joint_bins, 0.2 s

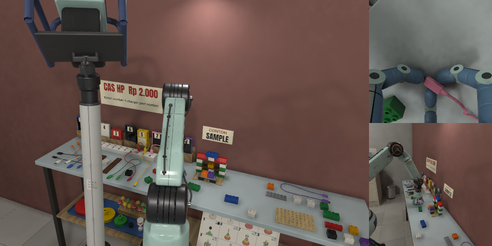R joints -7 36 107 -2 31 -5, 457 57 -1, -2 0 -100, 97 22 -2, 22, tips 0 -19 132, 16 9 132, -16 10 132. Torso joints 282. Base. Camera -654 -125 829, 91 12 -39, 14 -99 4

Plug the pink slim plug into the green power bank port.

128 129 126 128 130 128 40 128 128 128 128 128 128 128 128 128 128 128 128 128
